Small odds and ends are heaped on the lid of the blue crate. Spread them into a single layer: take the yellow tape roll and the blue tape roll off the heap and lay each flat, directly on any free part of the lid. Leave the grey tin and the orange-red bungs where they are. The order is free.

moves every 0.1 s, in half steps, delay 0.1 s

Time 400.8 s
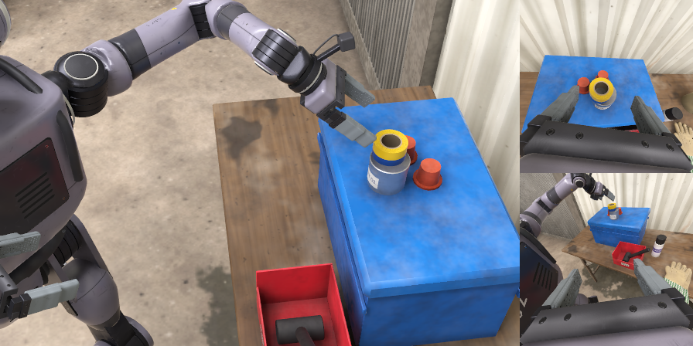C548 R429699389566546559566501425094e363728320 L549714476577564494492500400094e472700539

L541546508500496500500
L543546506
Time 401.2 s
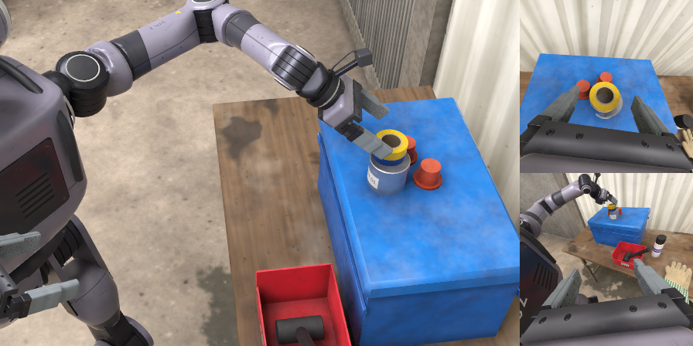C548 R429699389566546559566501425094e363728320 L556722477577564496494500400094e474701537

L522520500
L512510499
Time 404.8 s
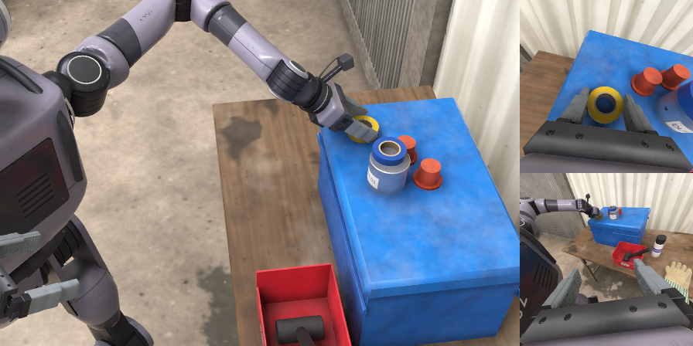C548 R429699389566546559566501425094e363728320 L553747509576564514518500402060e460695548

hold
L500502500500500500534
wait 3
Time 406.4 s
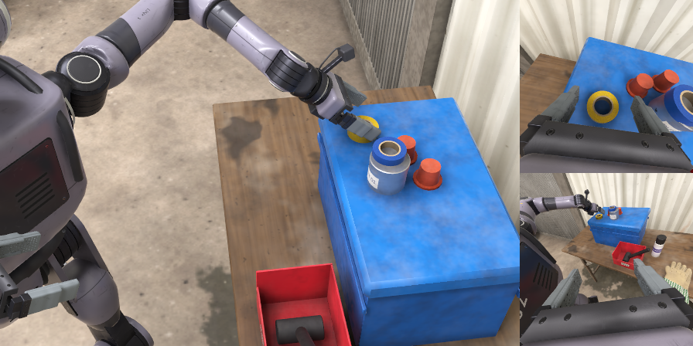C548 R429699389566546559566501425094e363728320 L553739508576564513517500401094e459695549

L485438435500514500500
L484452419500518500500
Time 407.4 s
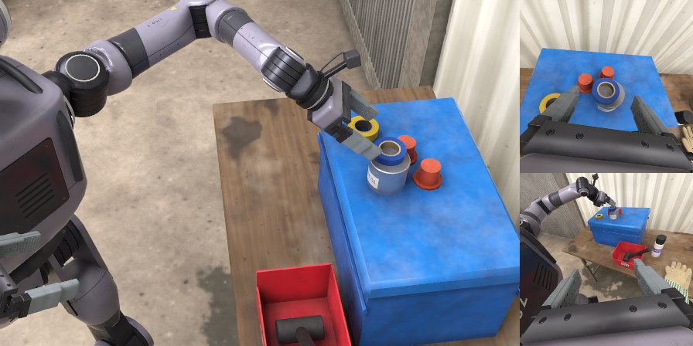C548 R429699389566546559566501425094e363728320 L552724478577564496495500400094e471700540

hold
L512512499
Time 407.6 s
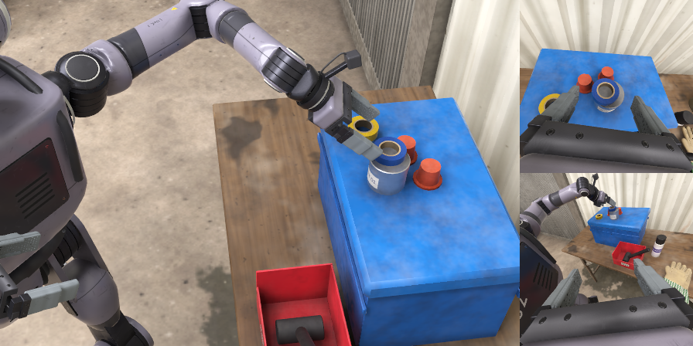C548 R429699389566546559566501425094e363728320 L552724478577564496495500400094e471700540

L528522497
L536530496
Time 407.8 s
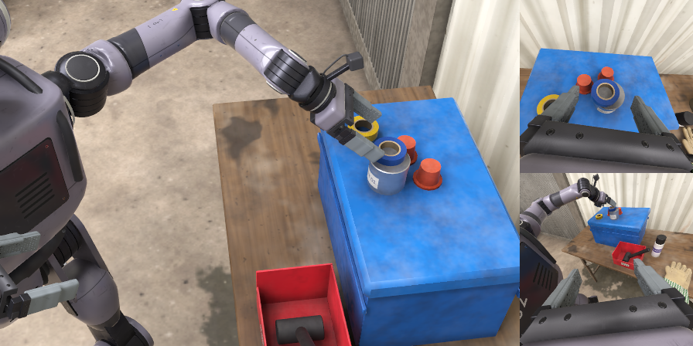C548 R429699389566546559566501425094e363728320 L554726477577564496494500400094e472700539

L536530498
L528524499
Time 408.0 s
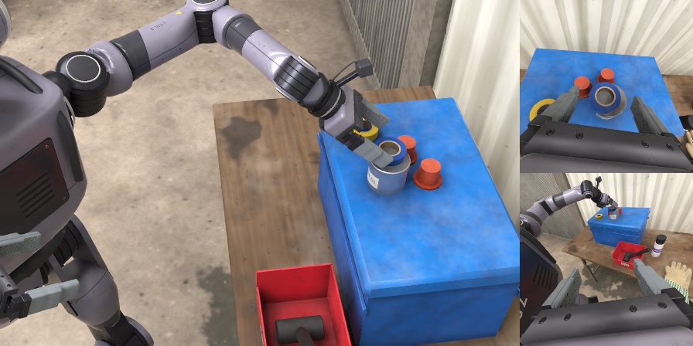C548 R429699389566546559566501425094e363728320 L558729477577564496494500400094e473701538

L520516500
L510508499
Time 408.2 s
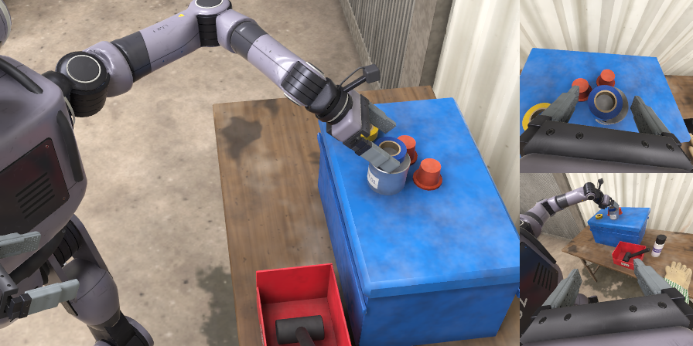C548 R429699389566546559566501425094e363728320 L561731477577564496494500400094e475702536

hold
hold
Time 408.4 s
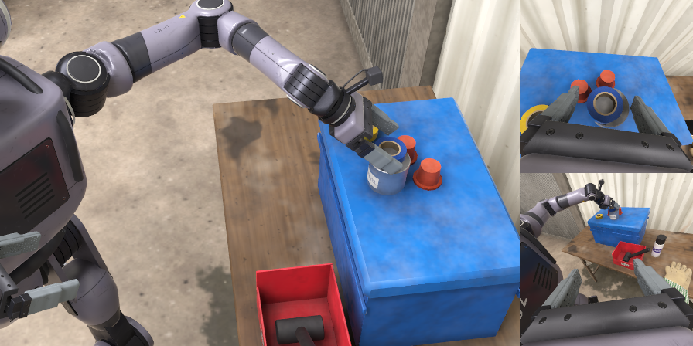C548 R429699389566546559566501425094e363728320 L562732477577564496494500400094e475703536

L500500500500500500460
L500500500500500500460
L500500500500500500460
L500498500500500500460
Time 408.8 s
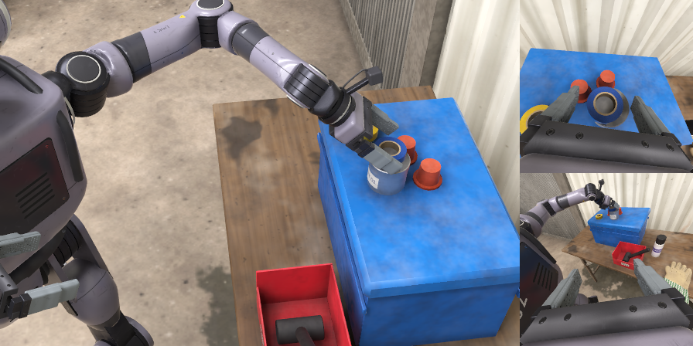C548 R429699389566546559566501425094e363728320 L562732477577564496494500400092e475703536

L500500500500500500460
L500500500500500500490
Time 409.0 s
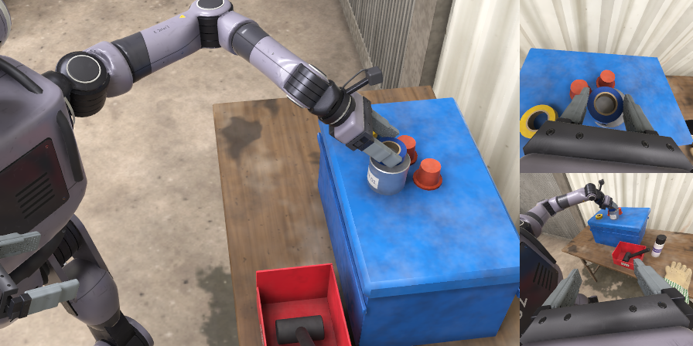C548 R429699389566546559566501425094e363728320 L562732477577564496494500400060e475703536

L498498500500500500490
L498490500500500500490
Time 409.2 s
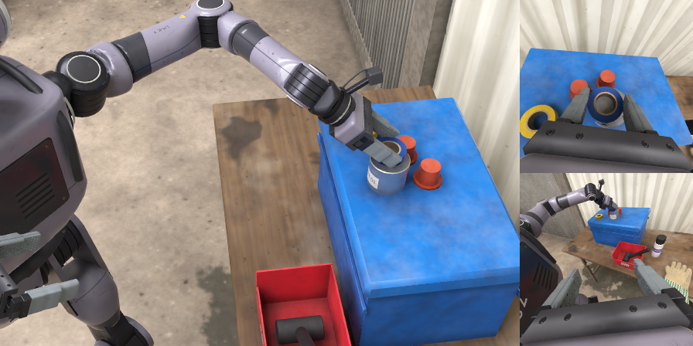C548 R429699389566546559566501425094e363728320 L562732477577564496494500400060e475703536

L500478500
L500468500
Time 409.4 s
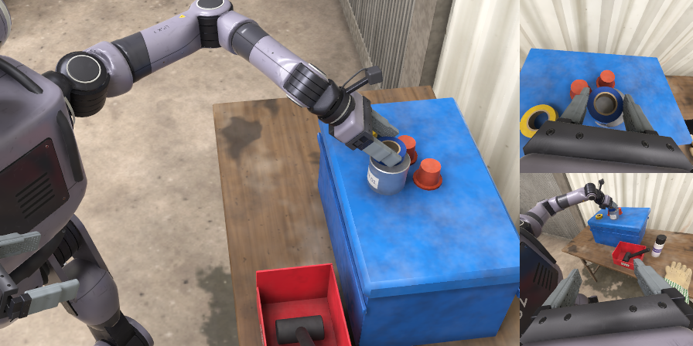C548 R429699389566546559566501425094e363728320 L561731477577564496494500400060e475703536

L500466500
L500478500
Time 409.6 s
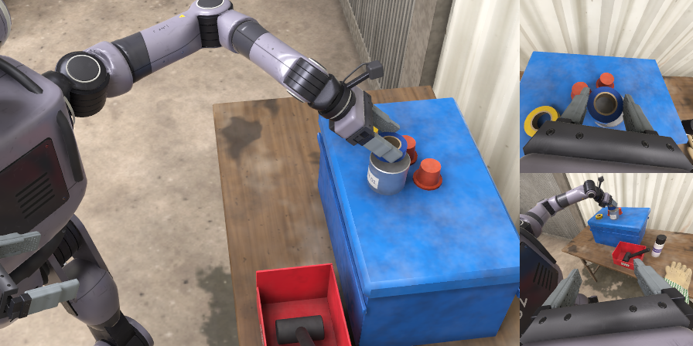C548 R429699389566546559566501425094e363728320 L561728477577564496494500400060e475703535

hold
hold
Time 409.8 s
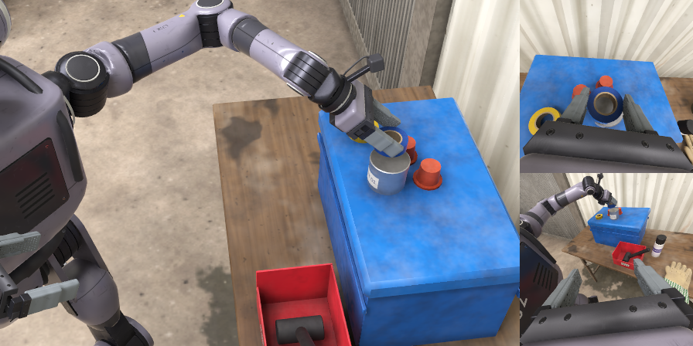C548 R429699389566546559566501425094e363728320 L561725477577564496494500400060e476702535

hold
L502500478500504500500
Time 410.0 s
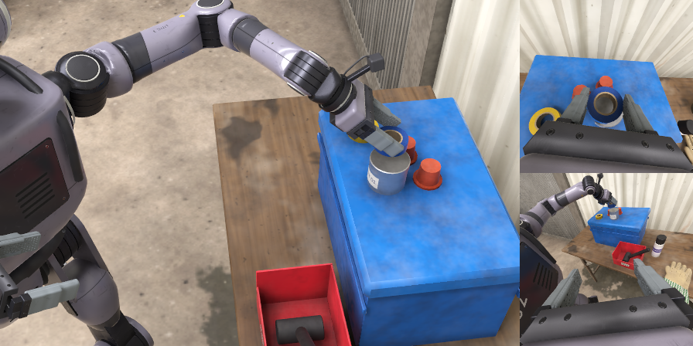C548 R429699389566546559566501425094e363728320 L561725477577564496495500400060e476702535

L503500451500510500500
L505498429500514500500
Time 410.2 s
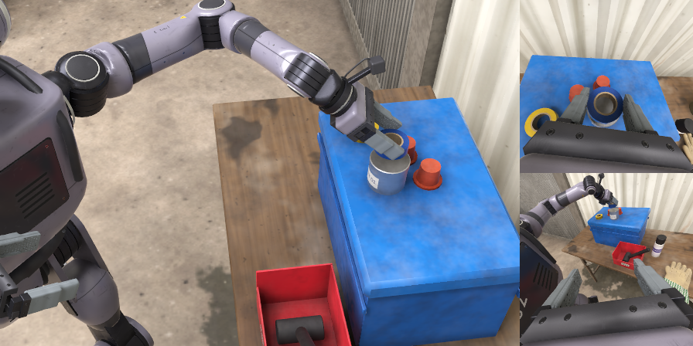C548 R429699389566546559566501425094e363728320 L562725475576564495493500400060e477703534

L503500413500516498500e534508456
L502512405500518498500
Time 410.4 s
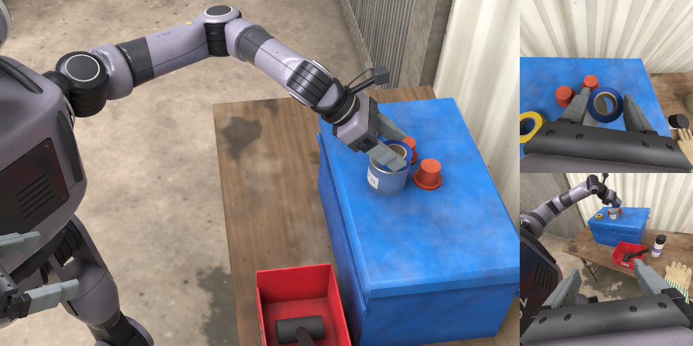C548 R429699389566546559566501425094e363728320 L562725465576564490487500401060e480704530

L504526405500520500500
L504550421500516500500
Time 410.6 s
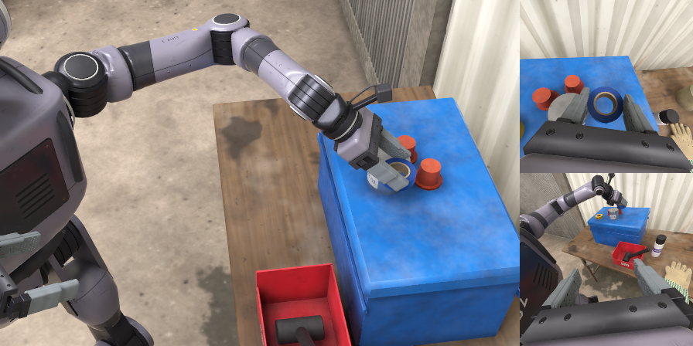C548 R429699389566546559566501425094e364728320 L562727454575564484479500402060e483705525

L504568443500512500500
L501568468
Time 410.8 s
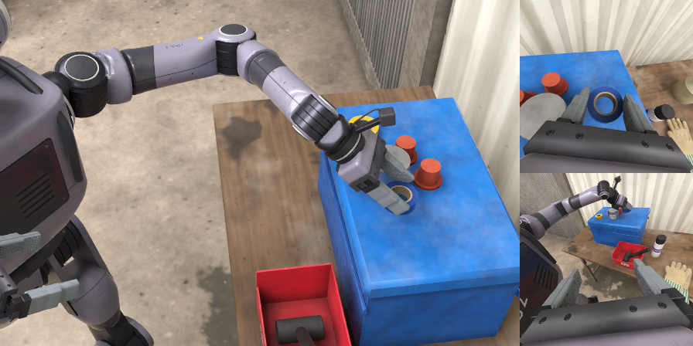C548 R429699389566546559566501425094e364728320 L563731448574564481475500403060e486708520

L499560486
L500544498
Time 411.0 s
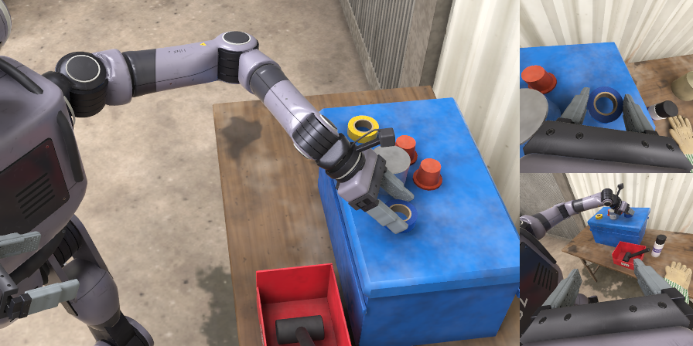C548 R429699389566546559566501425094e364728320 L563741443574564479472500404060e487710517

L500530502
L500518500
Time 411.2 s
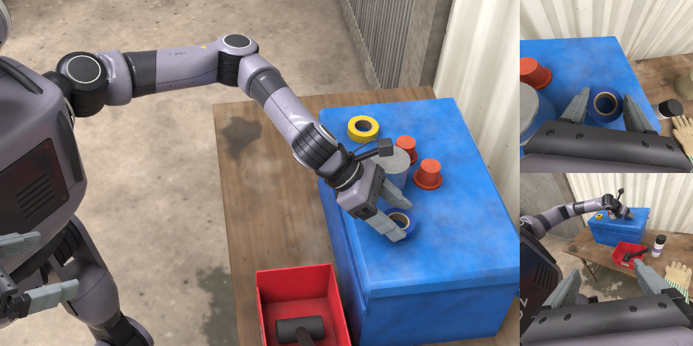C548 R429699389566546559566501425094e364728320 L563745443574564479472500404060e487712517

L500510500
hold
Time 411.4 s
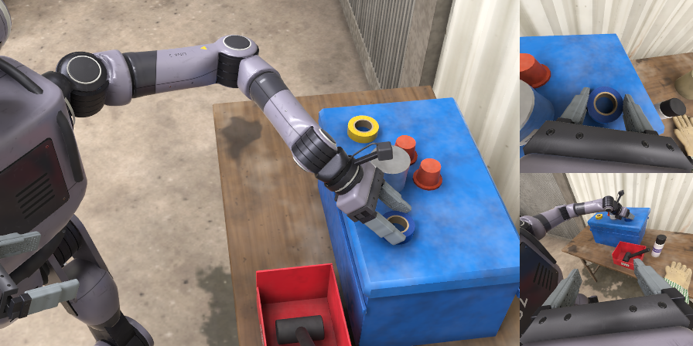C548 R429699389566546559566501425094e364728320 L563747443574564479472500404060e487713517

hold
hold
L500498500500500500534
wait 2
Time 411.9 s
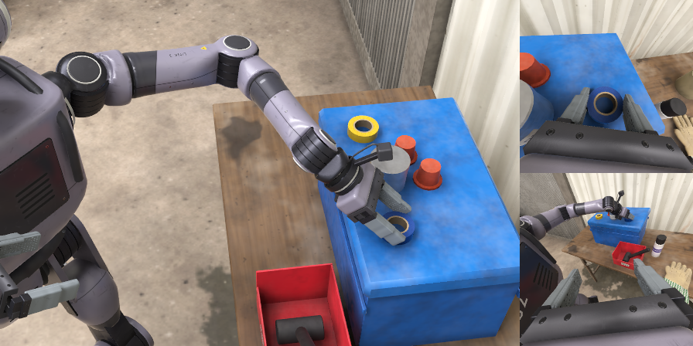C548 R429699389566546559566501425094e364728320 L563747443574564479472500404060e487713517

L500500500
hold
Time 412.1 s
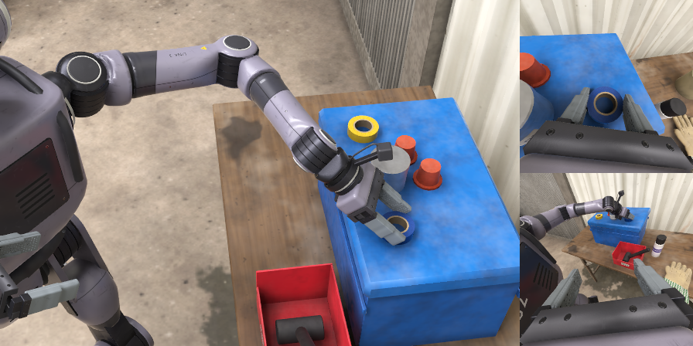C548 R429699389566546559566501425094e364728320 L563747443574564479472500404075e487713517

hold
L496490500
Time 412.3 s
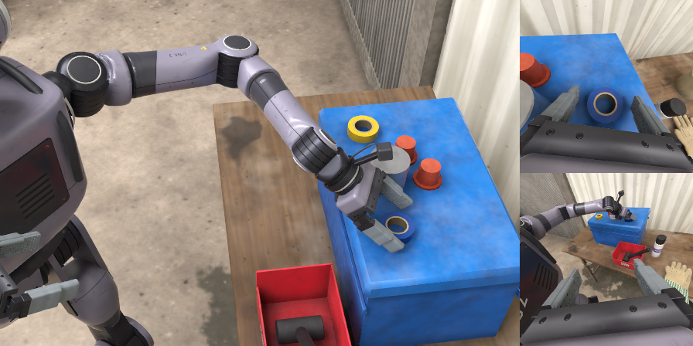C548 R429699389566546559566501425094e364728320 L563747443574564479472500404094e487713517

L490470503
L483448506
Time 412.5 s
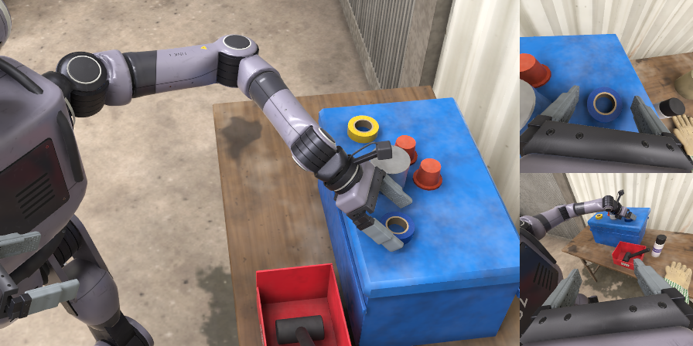C548 R429699389566546559566501425094e364728320 L562745443574564479472500404094e486712517

L473430509
L461422512
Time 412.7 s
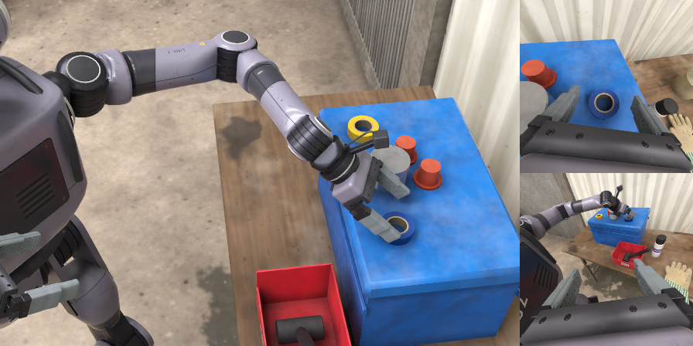C548 R429699389566546559566501425094e364728320 L560739444574564479472500404094e486711519

L447422516
L441428516500502500500
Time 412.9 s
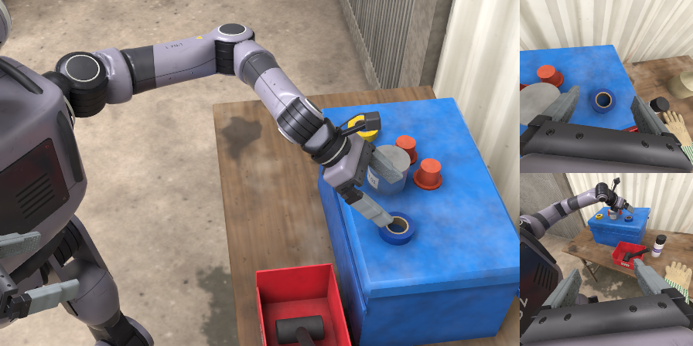C548 R429699389566546559566501425094e364728320 L555730446574564479472500404094e485708521

L442436518
L449448515
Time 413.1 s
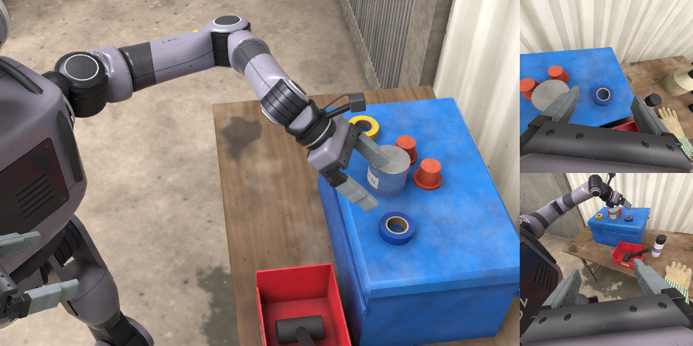C548 R429699389566546559566501425094e364728320 L549722448574564478472500404094e484706524

L461464512e493482511
L477478506e495488509
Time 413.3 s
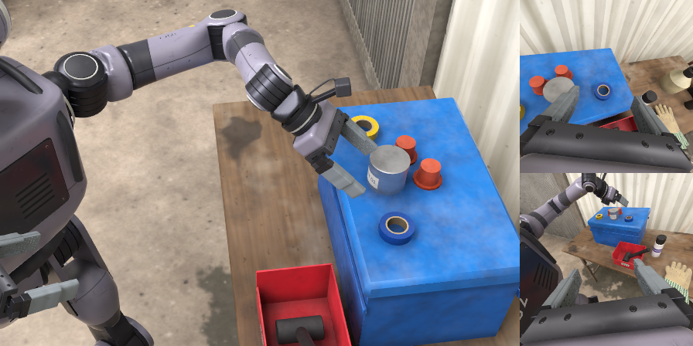C548 R429699389566546559566501425094e364728320 L543716449574564478472500404094e483704526

L490492503e498494502
hold
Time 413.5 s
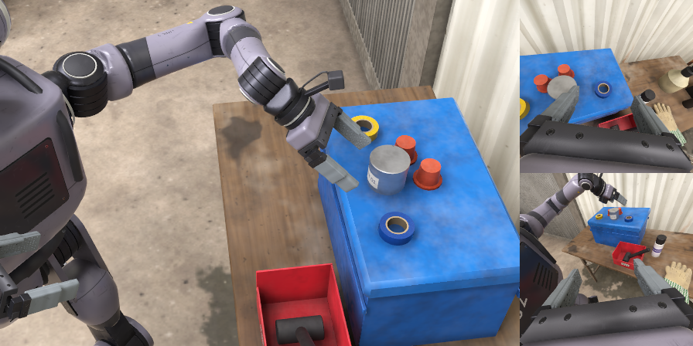C548 R429699389566546559566501425094e363728320 L541714450574564478472500404094e482702527

hold
hold
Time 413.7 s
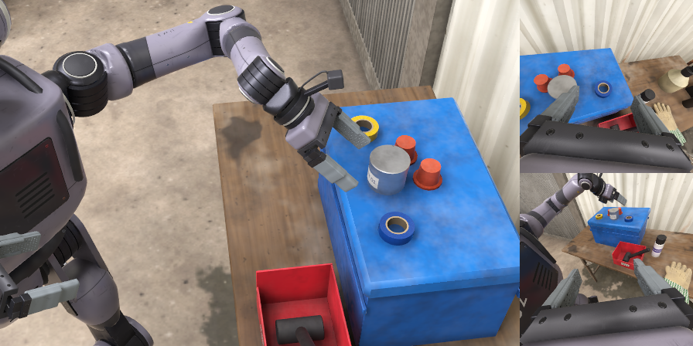C548 R429699389566546559566501425094e363728320 L541714450574564478472500404094e482702527

hold
hold
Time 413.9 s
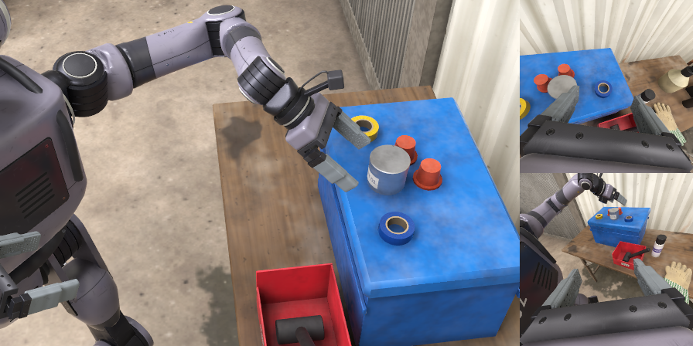C548 R429699389566546559566501425094e363728320 L541714450574564478472500404094e482702527

hold
hold
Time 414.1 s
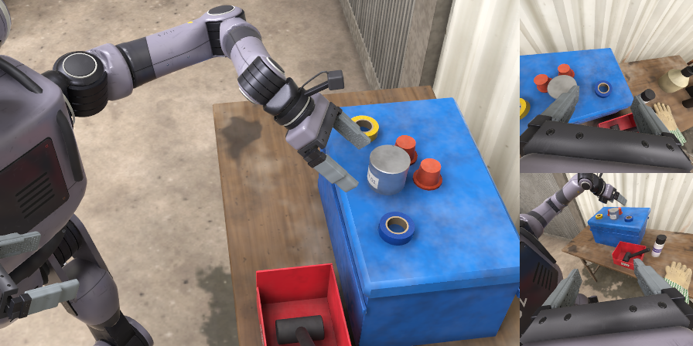C548 R429699389566546559566501425094e363728320 L541714450574564478472500404094e482702527

hold
hold
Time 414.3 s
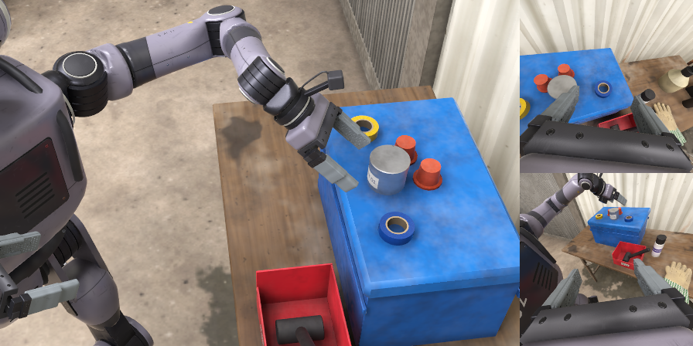C548 R429699389566546559566501425094e363728320 L541714450574564478472500404094e482702527

done
